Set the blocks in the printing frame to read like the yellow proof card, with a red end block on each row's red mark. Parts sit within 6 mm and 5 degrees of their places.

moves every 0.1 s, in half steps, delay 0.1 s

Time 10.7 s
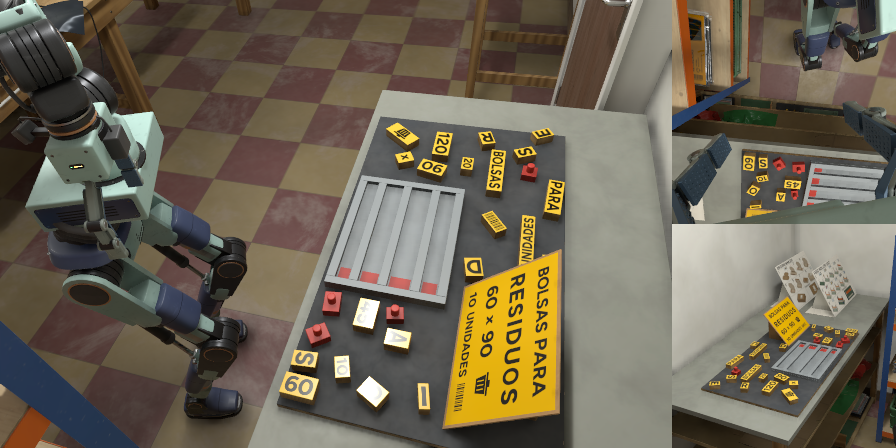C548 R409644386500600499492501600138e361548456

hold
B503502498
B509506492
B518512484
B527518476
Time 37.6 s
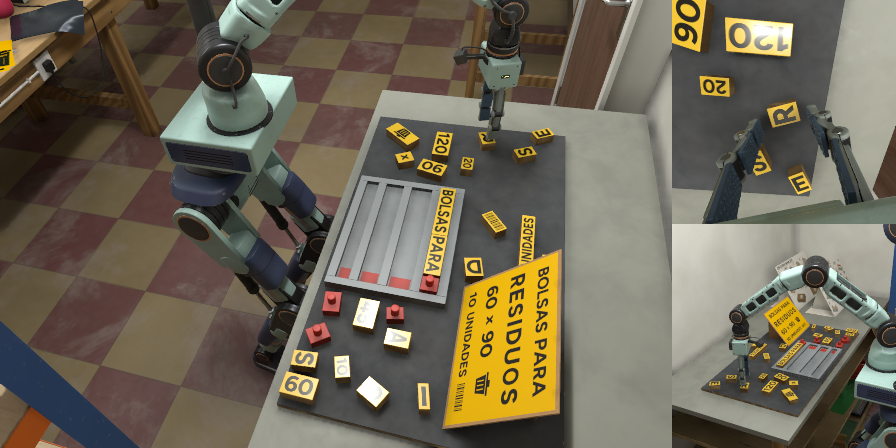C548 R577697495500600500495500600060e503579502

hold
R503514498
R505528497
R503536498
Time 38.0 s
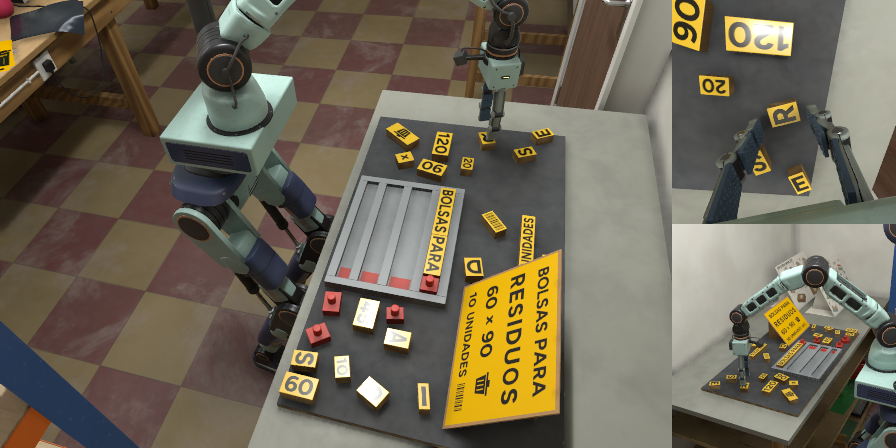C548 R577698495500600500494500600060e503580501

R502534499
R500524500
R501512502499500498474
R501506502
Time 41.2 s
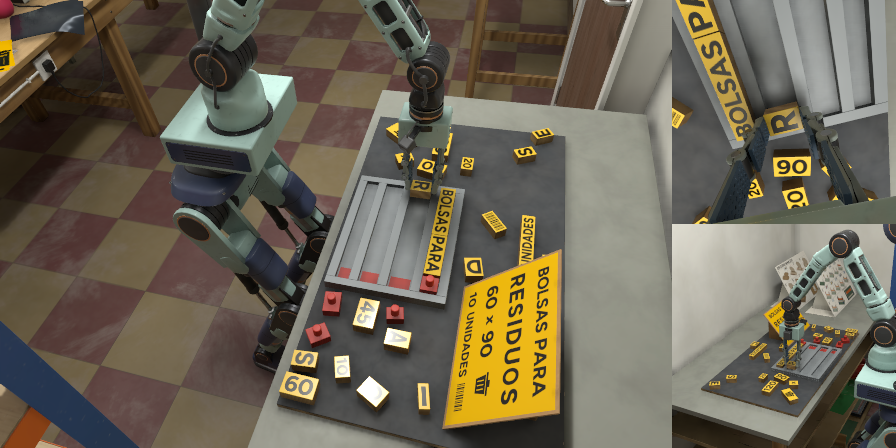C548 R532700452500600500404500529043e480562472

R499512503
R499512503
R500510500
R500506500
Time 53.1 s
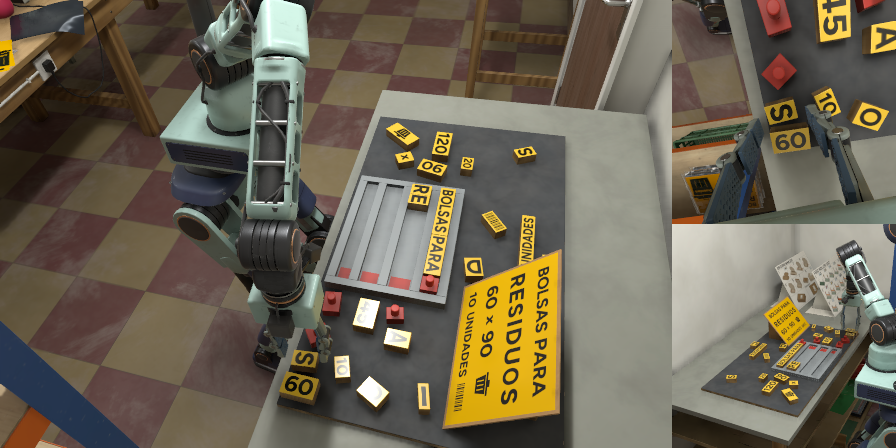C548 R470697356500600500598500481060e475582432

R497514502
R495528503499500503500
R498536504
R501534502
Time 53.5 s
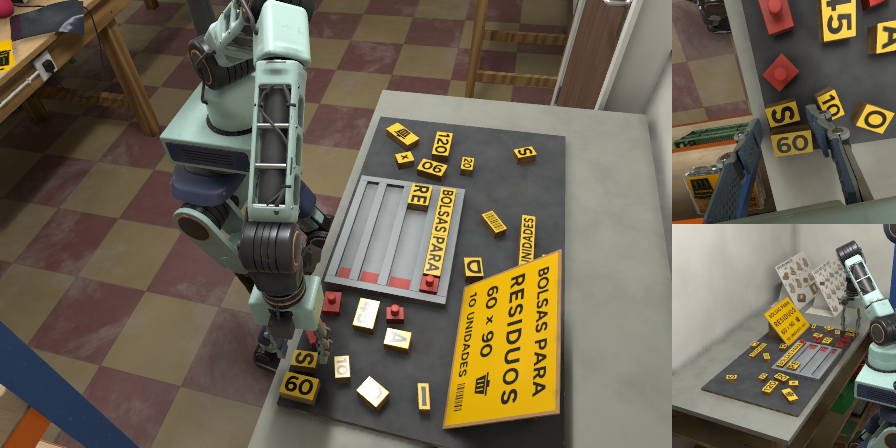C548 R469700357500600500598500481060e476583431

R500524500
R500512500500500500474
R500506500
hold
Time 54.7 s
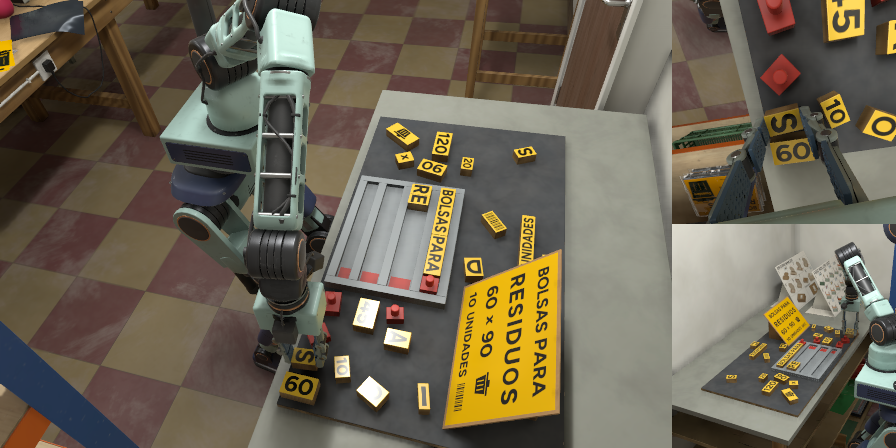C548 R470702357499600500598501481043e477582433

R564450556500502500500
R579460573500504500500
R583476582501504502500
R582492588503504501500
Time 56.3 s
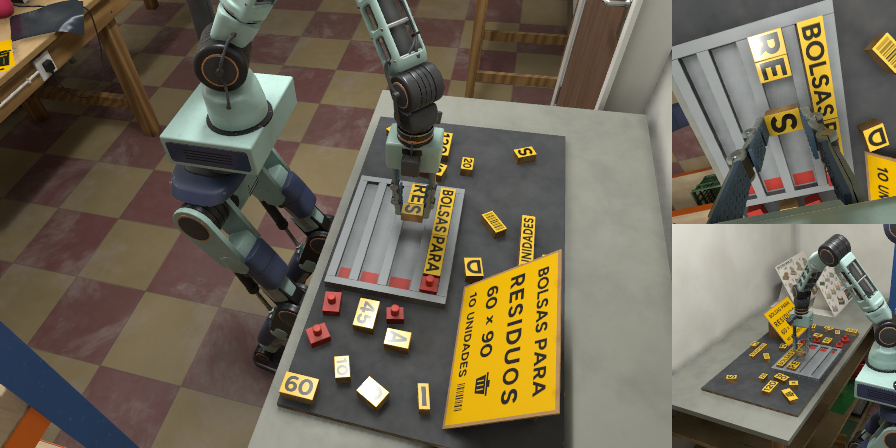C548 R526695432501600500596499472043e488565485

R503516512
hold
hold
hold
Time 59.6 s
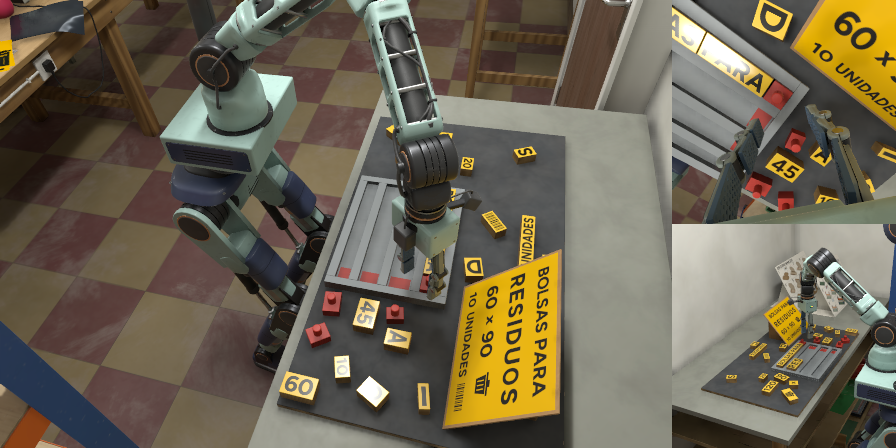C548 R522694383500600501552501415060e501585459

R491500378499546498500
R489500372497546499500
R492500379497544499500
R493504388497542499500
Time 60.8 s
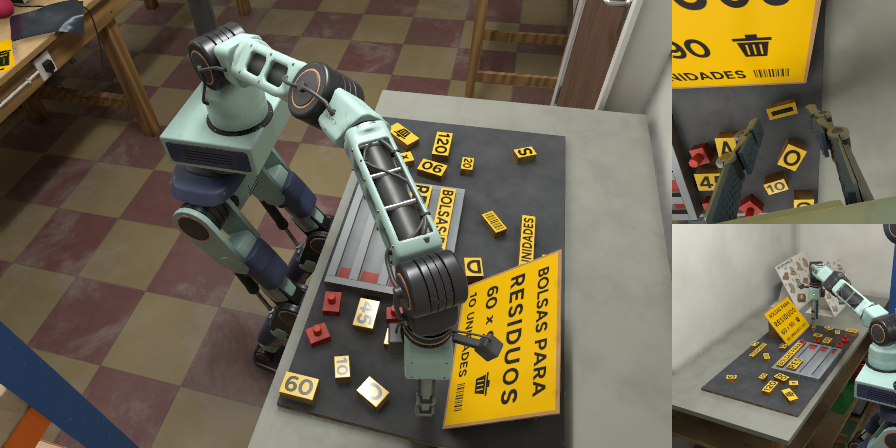C548 R518697337501600500493500400060e489618420

R499530503498498501500
R498538501
R500534500
R498526501
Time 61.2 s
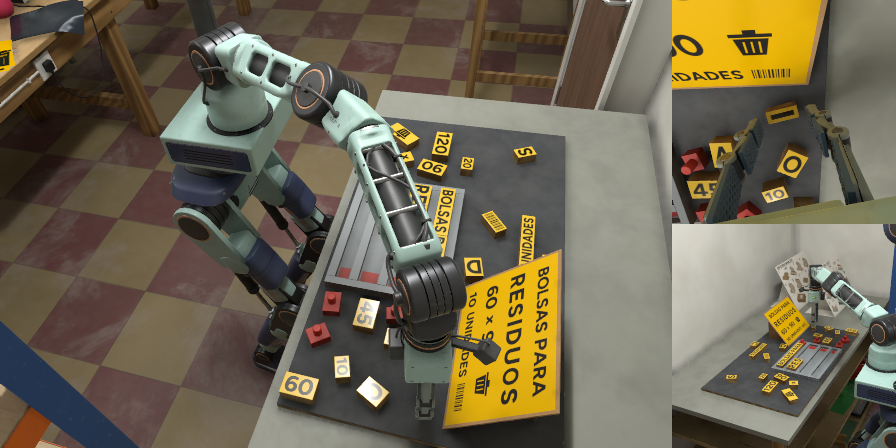C548 R518702337500600499494499400060e490620421

R500514500500500500474
hold
R499502498
hold
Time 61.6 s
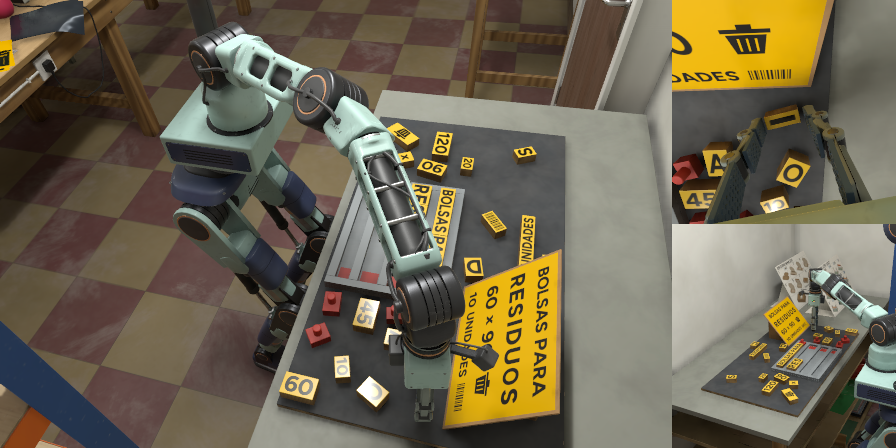C548 R518706337500600499494499400047e490621421

hold
hold
R499498503
R499488510500496500500
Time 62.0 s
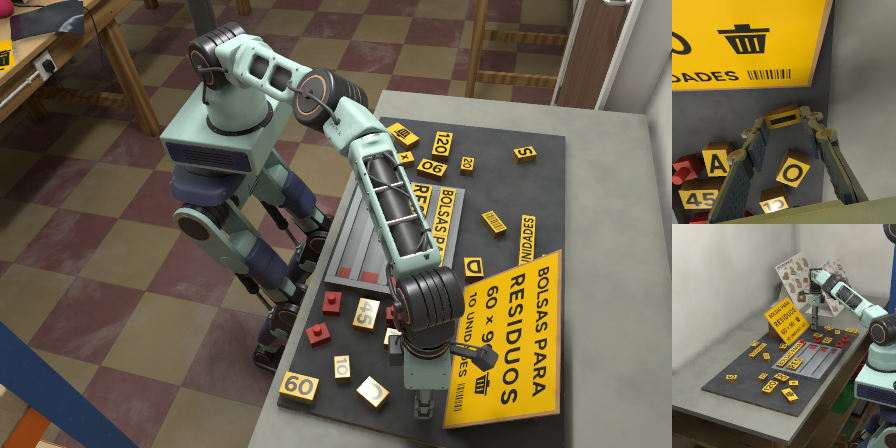C548 R518706337500600499494499400043e490622420

R502474522500490500500
R506456553500478500500e538432559
R507448586500466500500e549408588
R508448609499456503500
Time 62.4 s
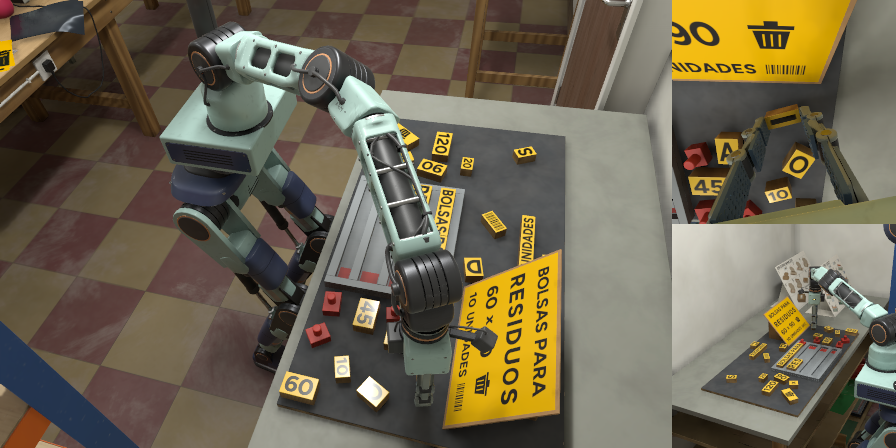C548 R518700343501600499503499400043e495612427

R508456621499450503500
R509476622501450502500
R508492625504448502500
R507498623502448503500
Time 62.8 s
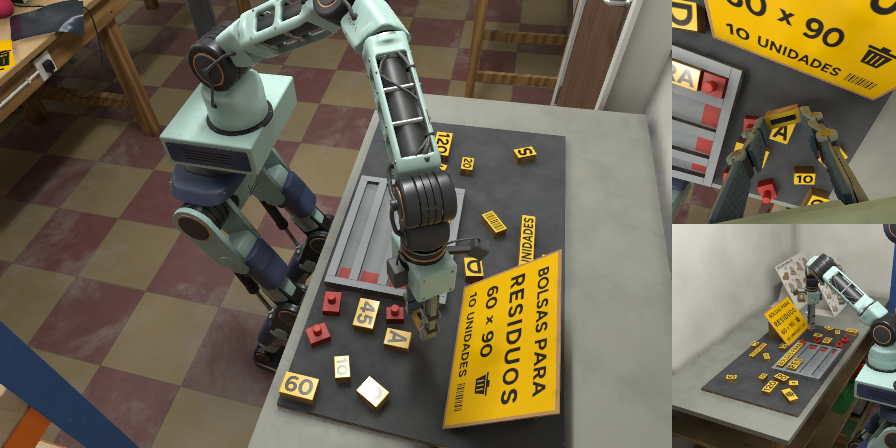C548 R520691368501600498537498407043e501591450

R509500622501450502500
R509500622501450502500
R508500621501450502500
R507502623503448501500e472454568
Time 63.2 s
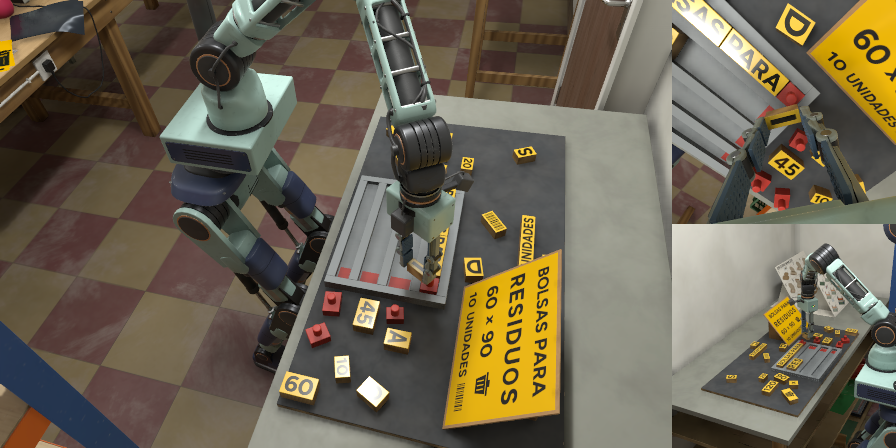C548 R522691394501600498569498428043e497576468

R508506621503450501500
R508520609501454502500
R505532594501460502500
R505532563502474499500
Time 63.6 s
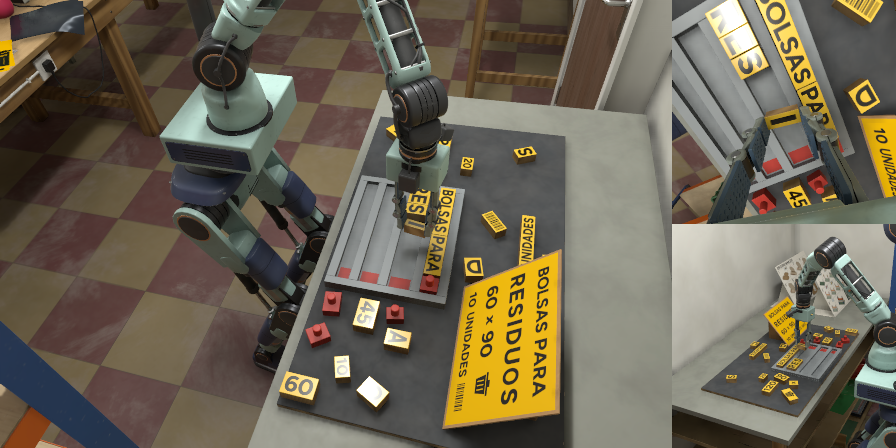C548 R524693420500600499591499459043e491568481

R502524532502486499500
R500514512
hold
hold
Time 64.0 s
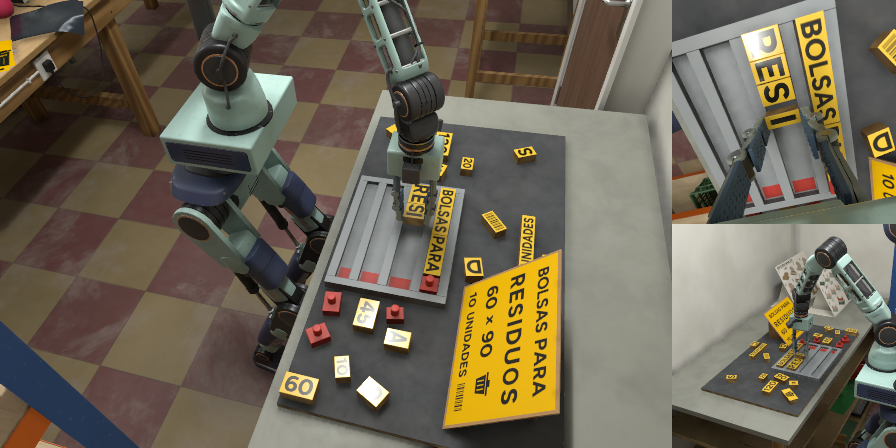C548 R525699430501600500596499472043e491567484

hold
R502504506
R504510510498500501500
R503514508
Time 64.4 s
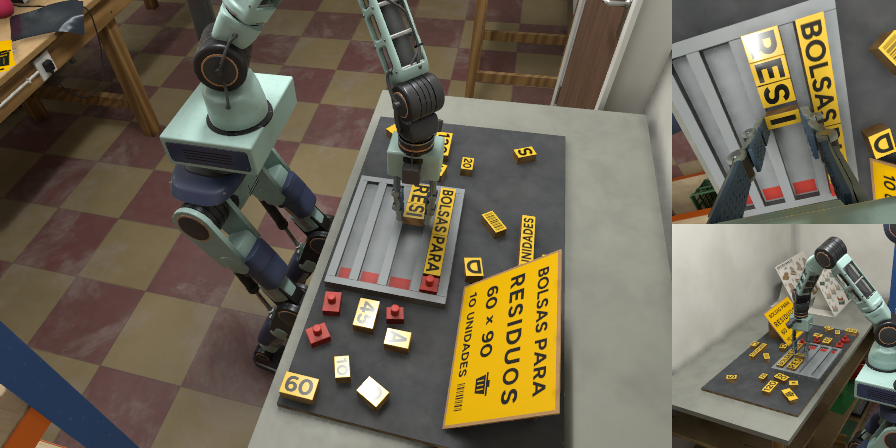C548 R525699430501600500596499471043e491567484

R500514504
R501512502
R501510502
R501508502
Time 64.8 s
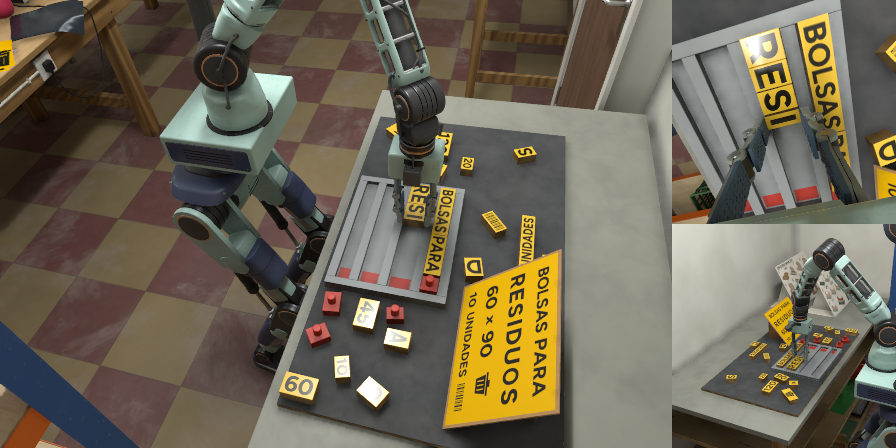C548 R526702431500600499596500471043e493569484

hold
R500504500
hold
hold
R500500500
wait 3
R500500500500500500510
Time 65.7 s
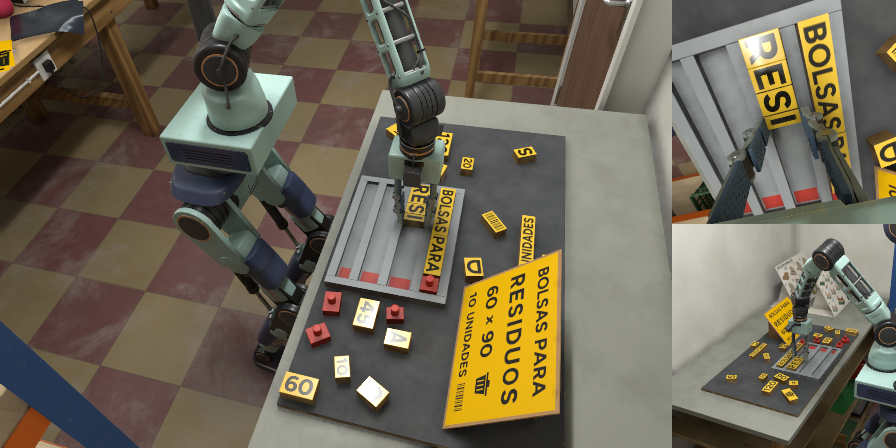C548 R526703431500600499596499471043e493569484

R500500500500500500507
hold
hold
R500498500
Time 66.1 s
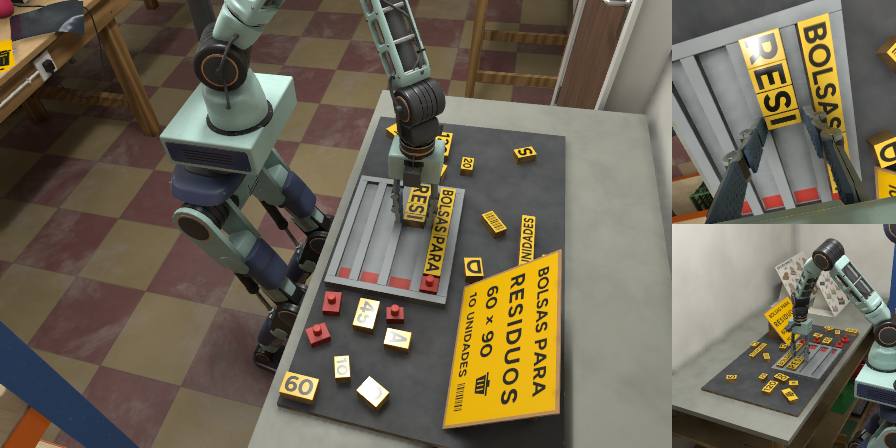C548 R526703431500600499596499471050e493569484

R499490498
R499478491
R503466472500496500500
R511464446500492500495
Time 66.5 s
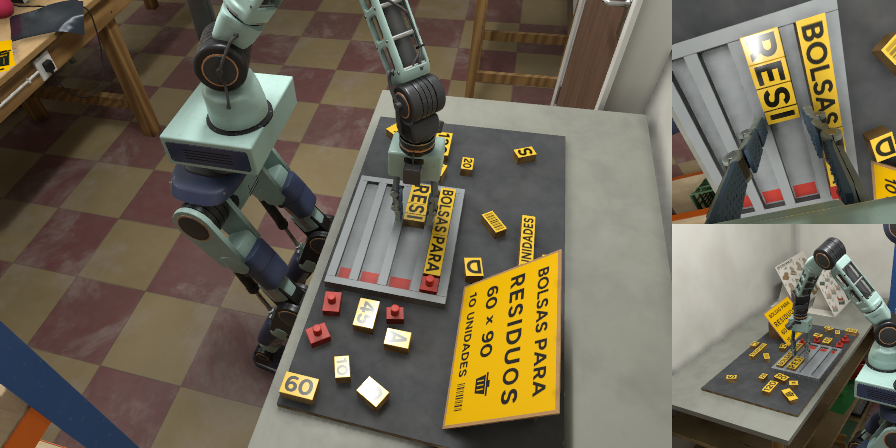C548 R526699430500600499596499472050e492568484

R522476419501488502500
R542486402500486500500
R566494406500484500500
R580500421500484500500
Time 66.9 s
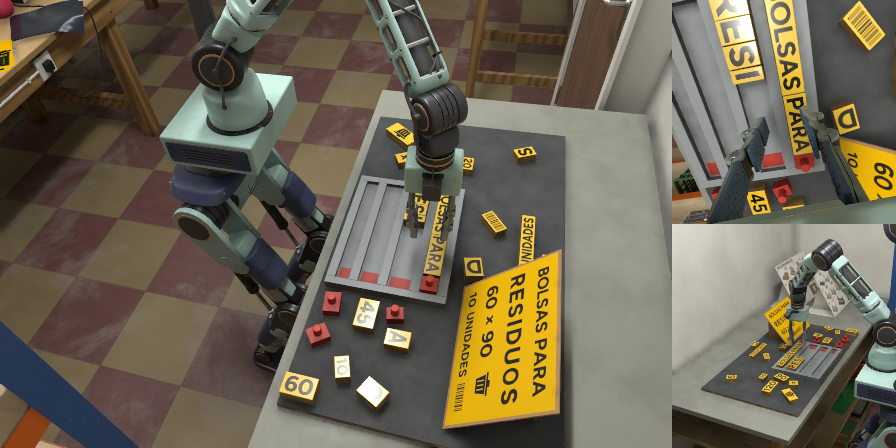C548 R532694412500600499598500481045e495571476

R585506444499486498500
R575510464499490498500
R550512482499494498500
R526512493499496498500
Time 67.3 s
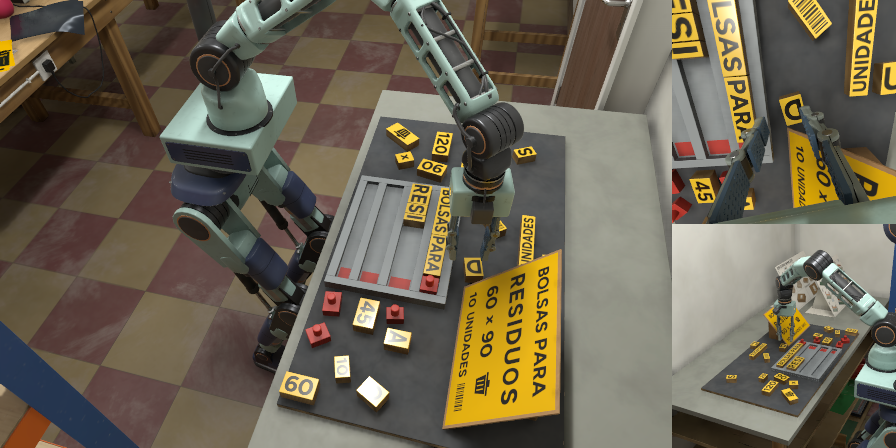C548 R550696400499600500600501491045e505586465

hold
hold
hold
hold
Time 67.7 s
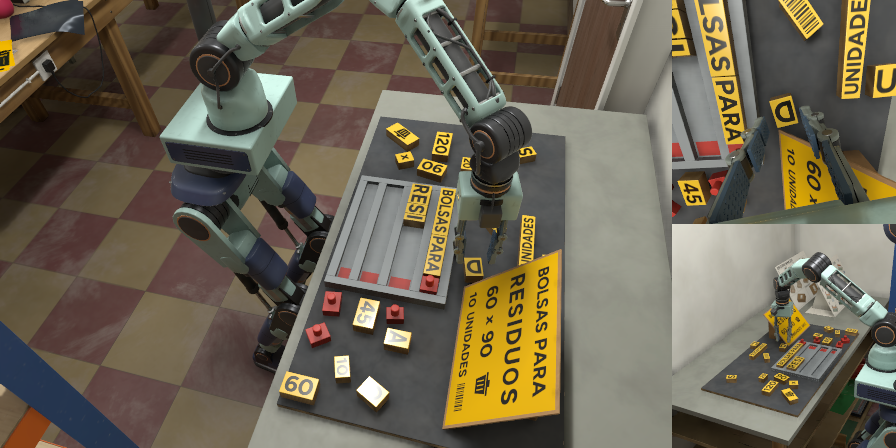C548 R551697400500600500600500491045e505587464

hold
R500514500
R500528500
R502536499
R502534499
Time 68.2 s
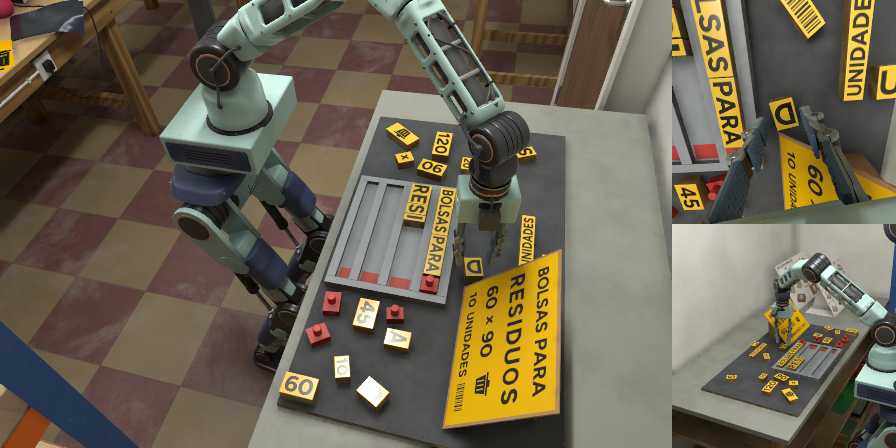C548 R551700400500600499600500491045e506588464

R500526500
R500514500497500499478
hold
R501500502500500500500
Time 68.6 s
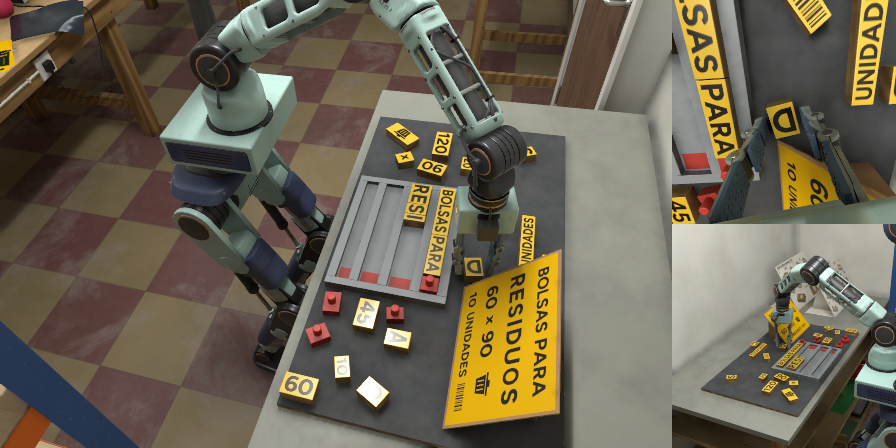C548 R551706400500600499600500491044e507591463

hold
hold
hold
R500498500
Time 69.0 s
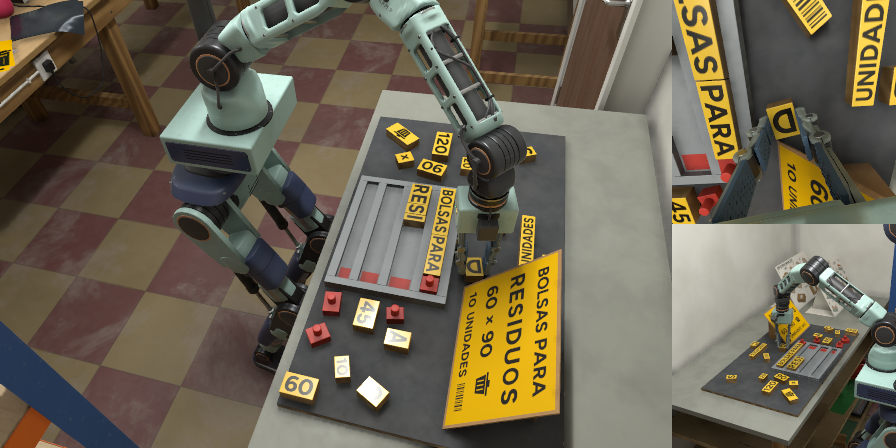C548 R551706400500600499600500491032e507591463

R500486500500498500500
R495470503500494500500
R483452513500476500500
R465444527500454500500
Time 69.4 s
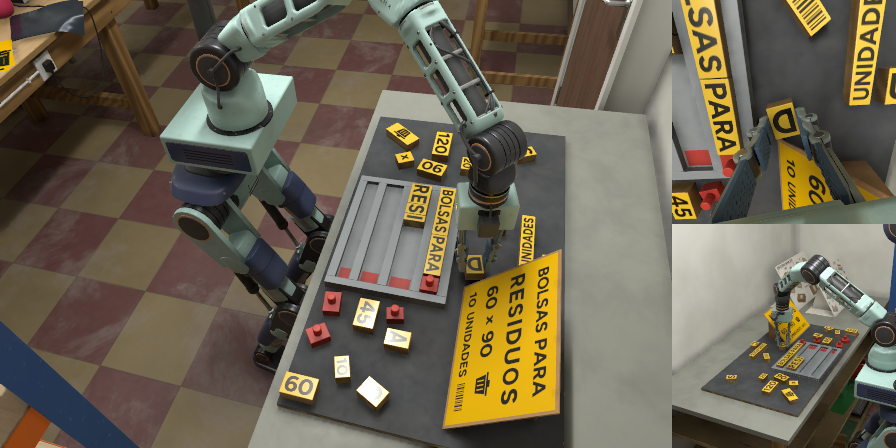C548 R551702400500600499600500493032e506589464

R446448539500430500500e450430525
R433462547501410502500
R427480553501402502500
R427498553501402502500
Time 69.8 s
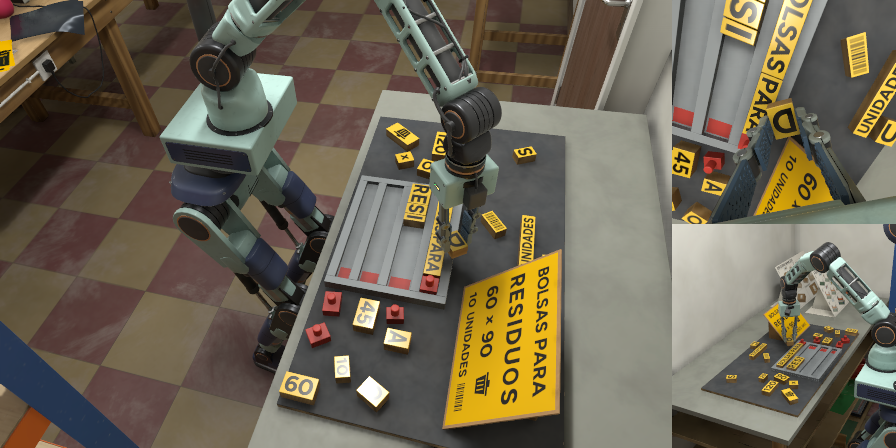C548 R540692408501600498591500542032e495574469

R432518550501408502500
R441532545501416502500
R458534531501440502500
R478528514501470502500
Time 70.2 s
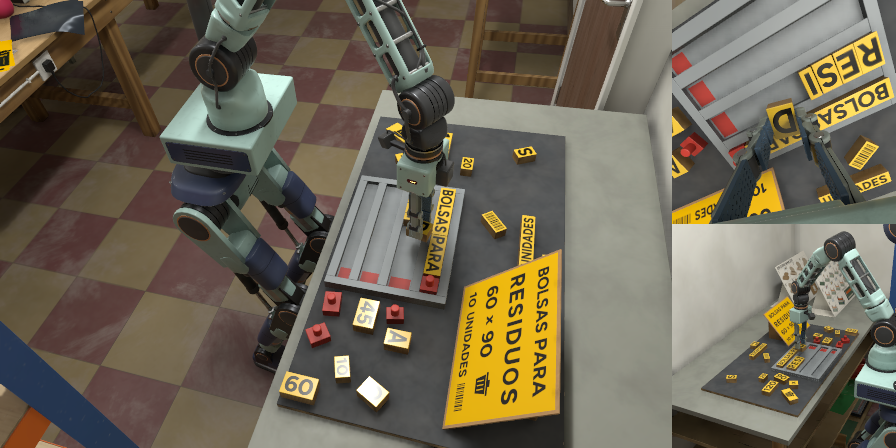C548 R525695420501600499542500591032e483564469

R492518505501488502500
hold
hold
hold
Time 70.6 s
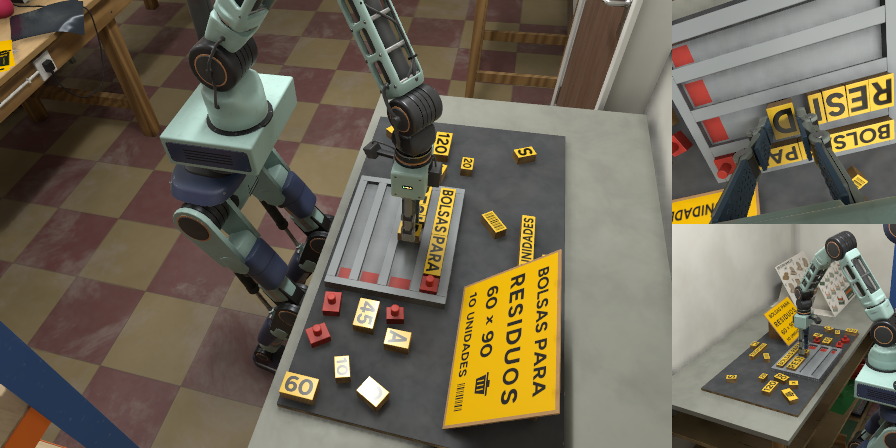C548 R522699422500600500529500596032e483564467

hold
hold
hold
R501500502
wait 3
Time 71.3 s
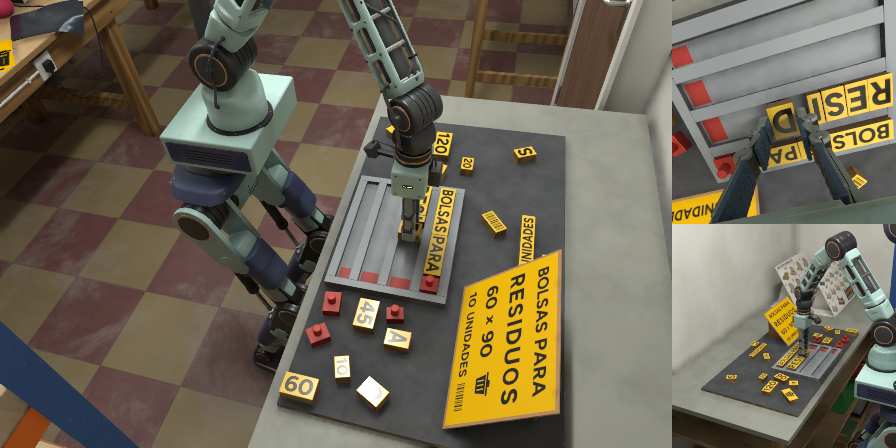C548 R523699422500600500529500596032e483564468

R503504501
R504510502498498501500
R504512502
R502512503500500500500
R499512503
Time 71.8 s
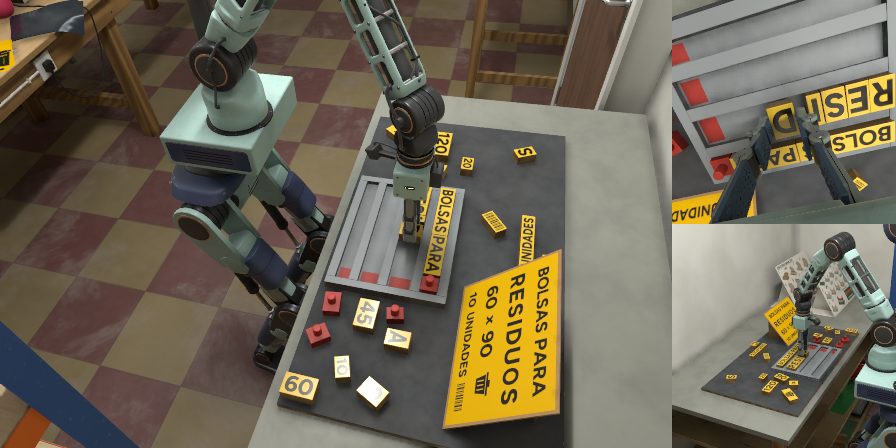C548 R523701422500600499528501596032e484566467

R501512502
R501510502
hold
R500502500
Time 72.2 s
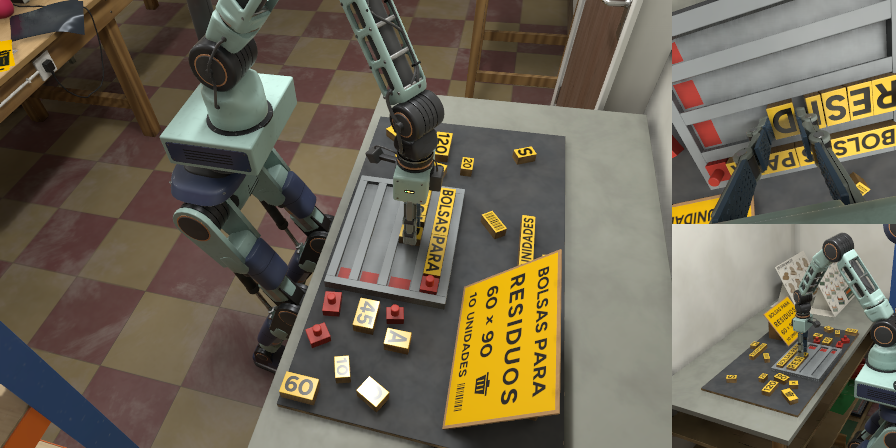C548 R523703423500600499529501596032e485566467

hold
hold
R500502500500500500510
R500502500500500500507
hold
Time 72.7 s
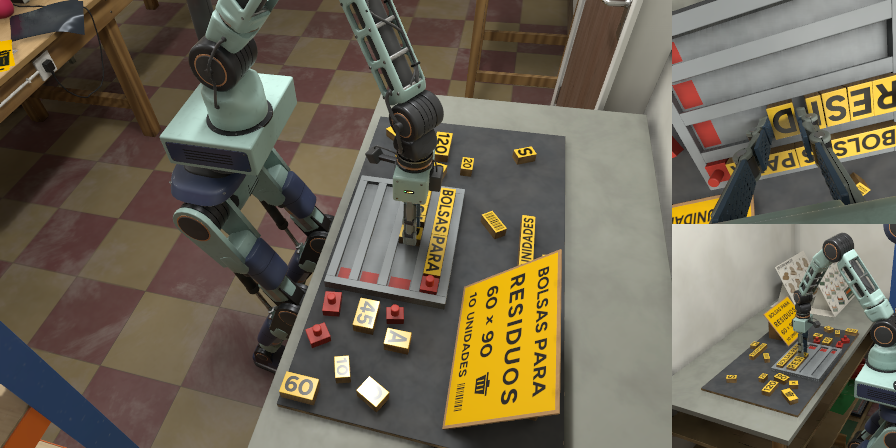C548 R523703423500600499529501596036e485566467

hold
R504494500
R514482496
R537470488
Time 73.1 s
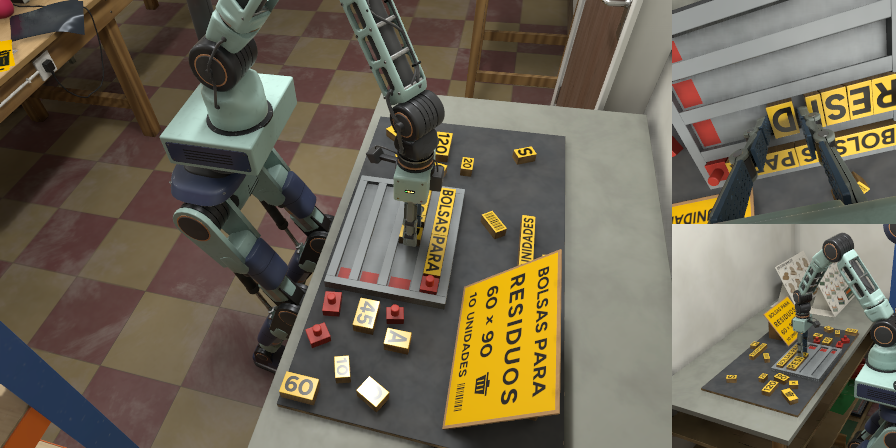C548 R524702422500600499529501596039e485566467

R568462476499498498500
R593466467500498496521
R608478462500498496500
R614490459498496497500
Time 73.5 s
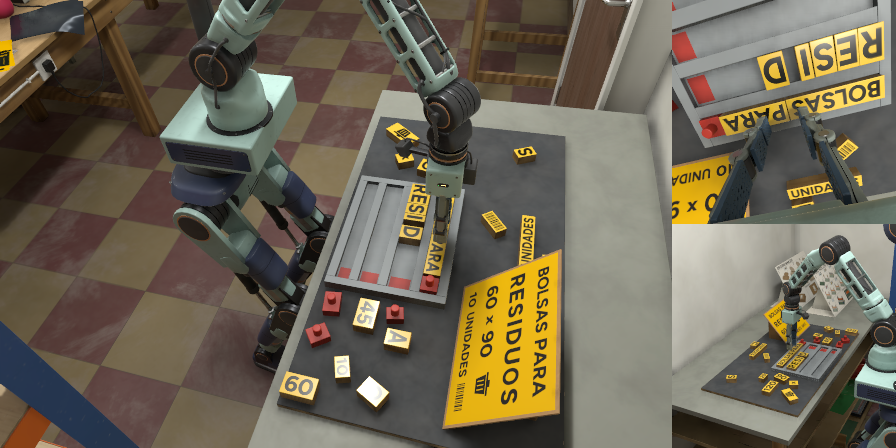C548 R540695417502600499528501596043e488569466

R618496458498496497500
R616500459498498494500
R617500456
R612502460498498494500
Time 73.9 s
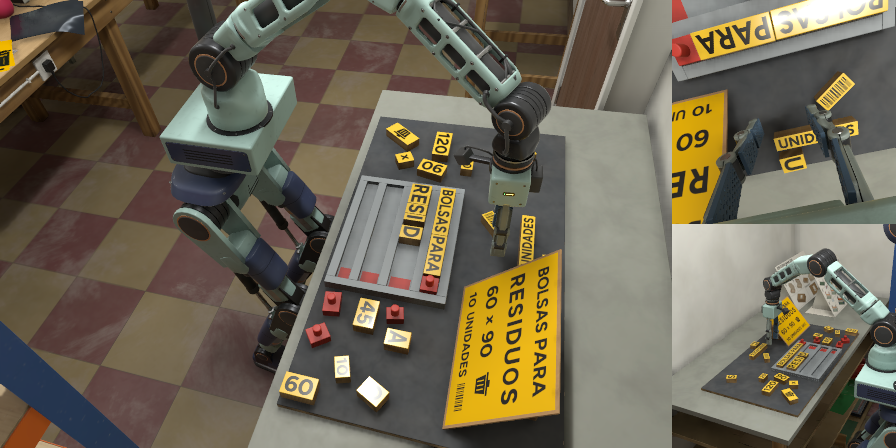C548 R569694406504600498526501597060e503589458

R606506461
R579510468498498494500
R549512481
R522508490
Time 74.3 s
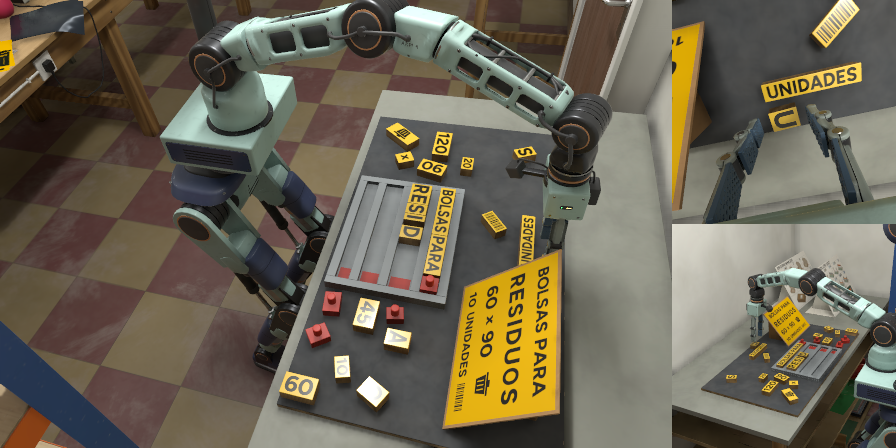C548 R585696400506600498524500597060e510606452

hold
hold
hold
R503514501
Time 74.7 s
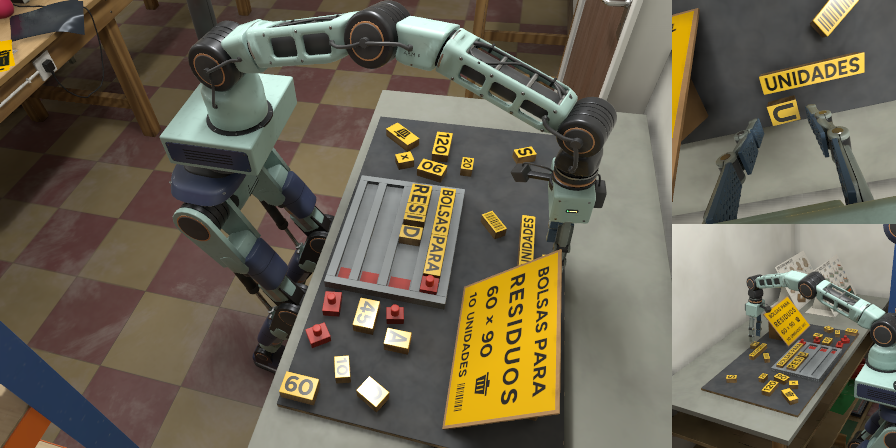C548 R587697399507600498524501597060e511610450

R504530500
R503540498
R503536498
R502524499
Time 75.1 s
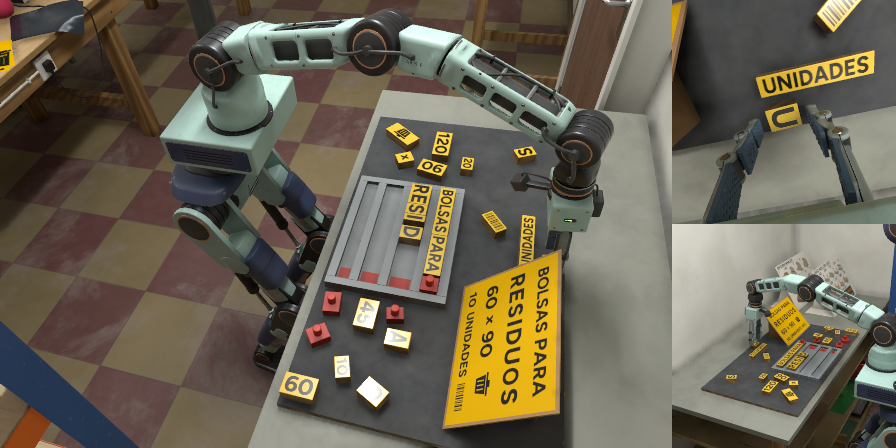C548 R587703399507600498524501597060e512614450

R502514499499500498474
hold
hold
hold
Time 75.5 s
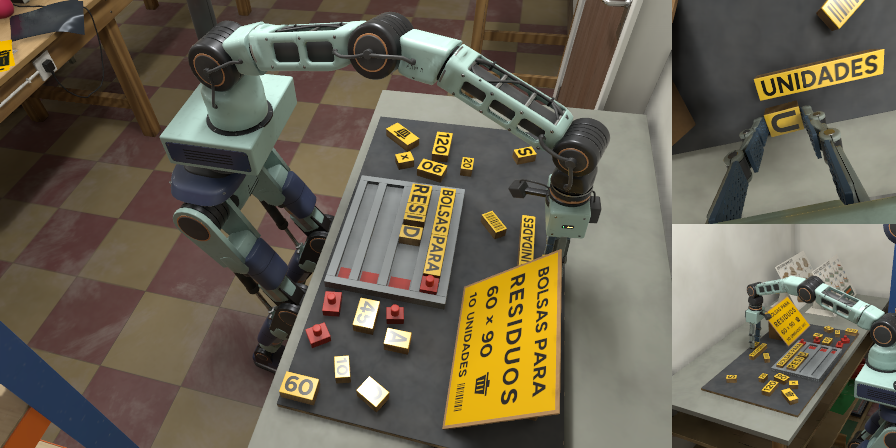C548 R588706399508600497524501597043e512615450

hold
hold
R500498500
R500484500
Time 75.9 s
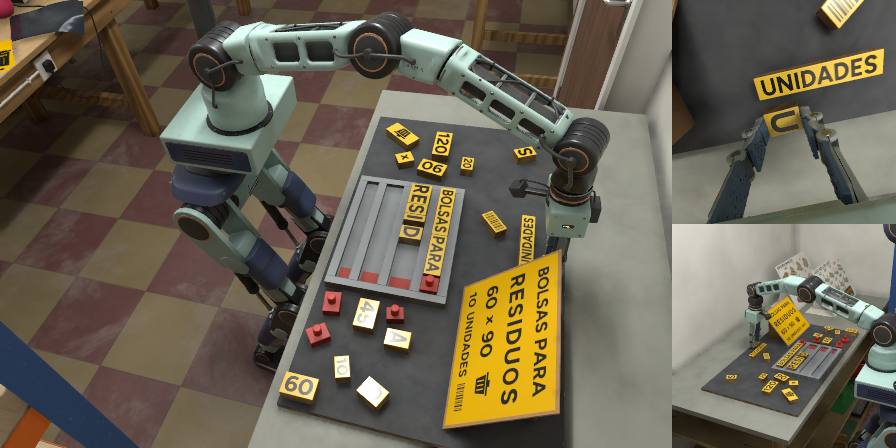C548 R588706399508600497524501597043e512615450

R498468501
R488452503501508502500
R472444508501520502500e490438525
R440450514501540502500
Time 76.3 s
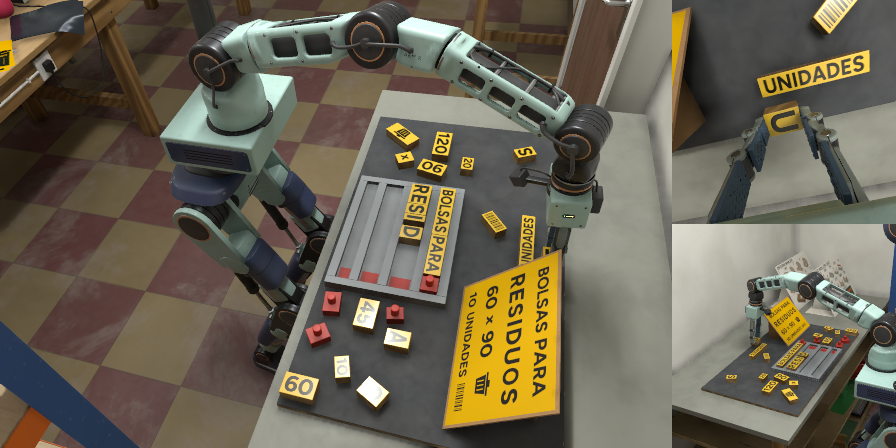C548 R586698399507600497529501596043e511611451

R413464520502558503500
R389478523502574503500
R377492526502584503500
R369500529502590503500
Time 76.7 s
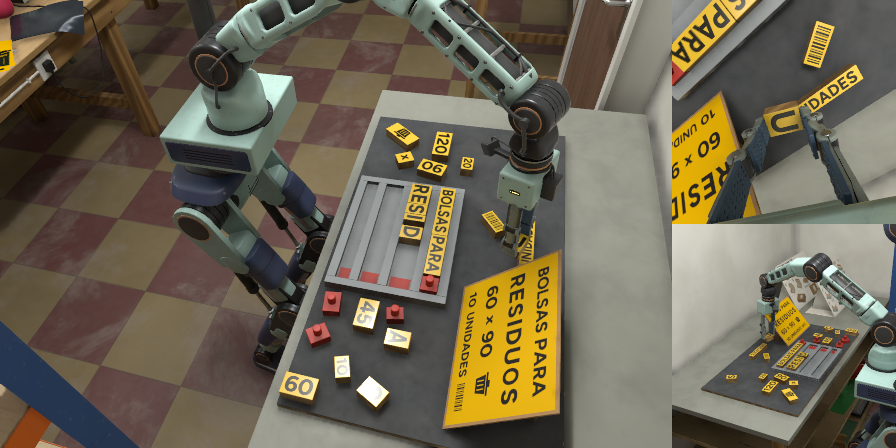C548 R566691404506600495569500572043e505588461

R366502528502592503500
R366504528500592504500
R369504529499590503500e468456554
R386516525499578503500
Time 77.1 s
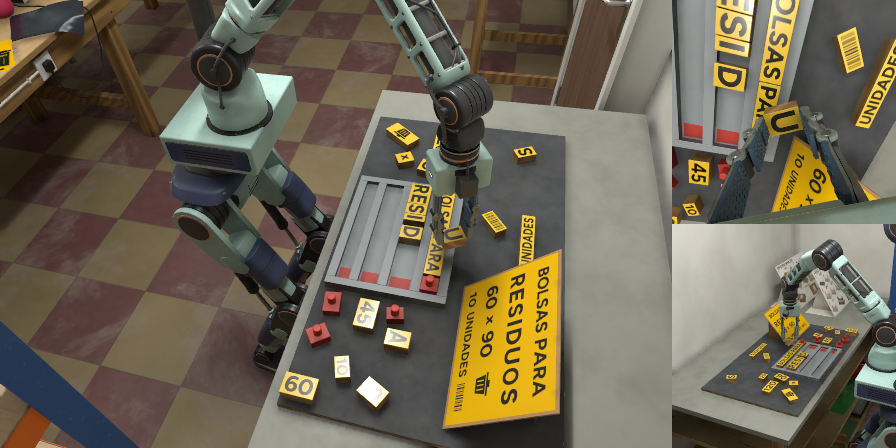C548 R537691410502600493599499511043e495572473

R412528518499560503500
R446536508499538503500
R477532505499516503500
R494522502
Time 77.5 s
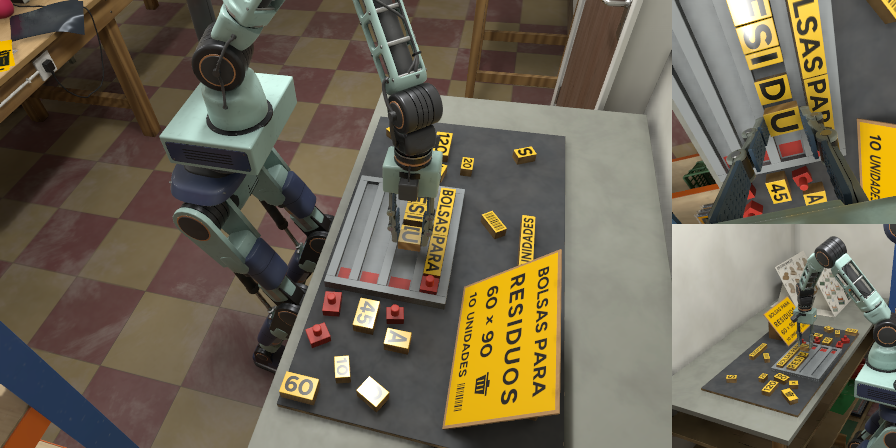C548 R521698414498600492596500472043e492569478

R500508500500500500500
hold
R500500500
hold
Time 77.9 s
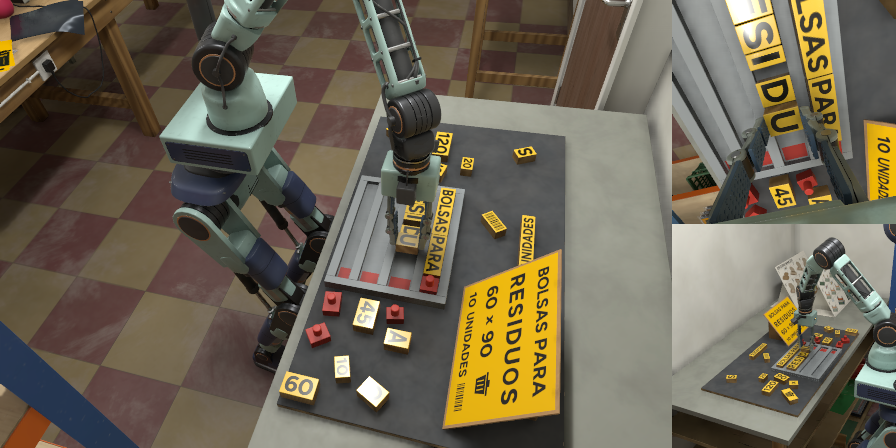C548 R520699414498600492596499471043e493569478

hold
R499504498
R497508499
R498512501
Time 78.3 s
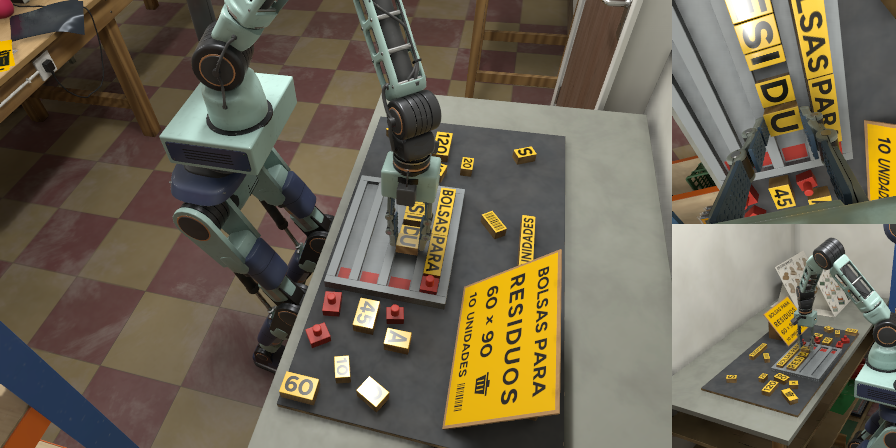C548 R520699414498600492596500472043e493570478

R500512504
R504510510
R506508517
R506506520
